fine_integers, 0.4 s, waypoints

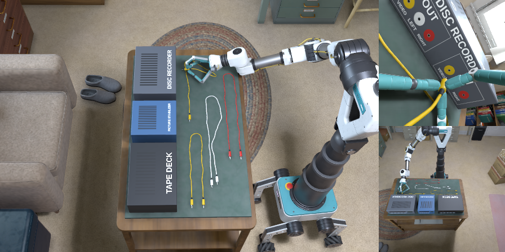R 627 -553 46, 93 -8 -36, 11 -88 47, 8, tips 0 -9 165, 11 6 165, -8 5 166. Base. Camera 778 775 1785, -7 -50 -86, -99 11 2
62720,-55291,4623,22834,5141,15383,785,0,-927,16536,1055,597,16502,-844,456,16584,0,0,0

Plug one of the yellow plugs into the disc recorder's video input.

64575,-55477,4559,22581,5107,15613,0,0,-548,16286,756,399,16374,-304,11,16260,1,56,2
